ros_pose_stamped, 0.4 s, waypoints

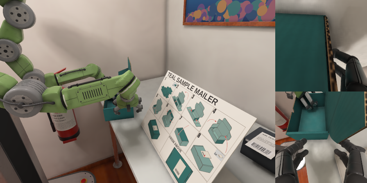R 483 -50 94, 9 63 -77, 99 -14 -1, 76, tips 18 -46 147, 18 46 147, -18 46 147, -18 -46 146. L 493 239 15, 58 -7 -81, 13 99 1, 5, tips 19 9 128, 18 -12 126, -18 -12 128, -18 9 129. Base. Camera 375 -710 490, 22 88 -42, 96 -27 -7
right_pose: {position: {x: 0.4829, y: -0.0495, z: 0.0945}, orientation: {x: -0.711, y: -0.616, z: -0.255, w: 0.225}}
right_gripper: {position: 0.0758}
right_thumb: {thumb_x: 0.0182, thumb_y: -0.0460, thumb_z: 0.1468}
right_index: {index_x: 0.0184, index_y: 0.0458, index_z: 0.1465}
right_middle: {middle_x: -0.0184, middle_y: 0.0457, middle_z: 0.1466}
right_ring: {ring_x: -0.0184, ring_y: -0.0459, ring_z: 0.1464}
left_pose: {position: {x: 0.4926, y: 0.2395, z: 0.0152}, orientation: {x: 0.061, y: 0.949, z: -0.016, w: 0.308}}
left_gripper: {position: 0.0053}
left_thumb: {thumb_x: 0.0188, thumb_y: 0.0095, thumb_z: 0.1277}
left_index: {index_x: 0.0184, index_y: -0.0118, index_z: 0.1262}
left_middle: {middle_x: -0.0184, middle_y: -0.0120, middle_z: 0.1276}
left_ring: {ring_x: -0.0184, ring_y: 0.0092, ring_z: 0.1286}
base: {forward: 0.0000, left: 0.0000, turn_left: 0.000}

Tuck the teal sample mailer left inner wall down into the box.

right_pose: {position: {x: 0.4439, y: -0.0274, z: 0.1032}, orientation: {x: -0.710, y: -0.617, z: -0.254, w: 0.222}}
right_gripper: {position: 0.0765}
right_thumb: {thumb_x: 0.0182, thumb_y: -0.0460, thumb_z: 0.1461}
right_index: {index_x: 0.0184, index_y: 0.0462, index_z: 0.1468}
right_middle: {middle_x: -0.0184, middle_y: 0.0463, middle_z: 0.1469}
right_ring: {ring_x: -0.0184, ring_y: -0.0463, ring_z: 0.1466}
left_pose: {position: {x: 0.4923, y: 0.2382, z: 0.0074}, orientation: {x: 0.058, y: 0.947, z: -0.017, w: 0.315}}
left_gripper: {position: 0.0000}
left_thumb: {thumb_x: 0.0187, thumb_y: 0.0029, thumb_z: 0.1235}
left_index: {index_x: 0.0184, index_y: -0.0045, index_z: 0.1215}
left_middle: {middle_x: -0.0184, middle_y: 0.0020, middle_z: 0.1187}
left_ring: {ring_x: -0.0184, ring_y: -0.0075, ring_z: 0.1182}
base: {forward: 0.0002, left: 0.0002, turn_left: -0.001}
